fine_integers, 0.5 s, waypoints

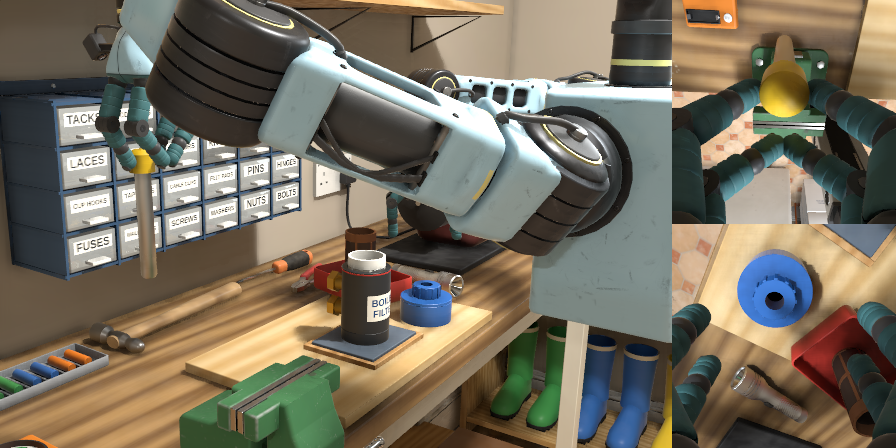R 411 -207 178, 1 1 -100, 85 53 1, 85, tips 18 -51 131, 19 51 131, -19 51 131, -19 -51 131. L 466 302 350, 0 -1 -100, 5 -100 1, 22, tips 19 19 131, 19 -19 131, -19 -6 127, -19 6 127. Base. Camera -144 830 474, 56 -79 -24, -82 -58 1
41054,-20735,17793,15248,27448,189,8535,1829,-5071,13149,1857,5083,13133,-1857,5072,13140,-1857,-5076,13132,46572,30216,35037,31348,804,16,2165,1892,1902,13065,1857,-1883,13103,-1857,-628,12671,-1857,588,12676,0,0,0

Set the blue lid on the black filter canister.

40689,-21866,4570,15651,27203,-32,8557,1824,-5066,13153,1857,5140,13107,-1857,5128,13114,-1857,-5151,13108,46637,30275,35055,31353,802,29,678,1889,578,12568,2057,117,12303,-1857,-47,12408,-1857,-22,12367,7,9,1
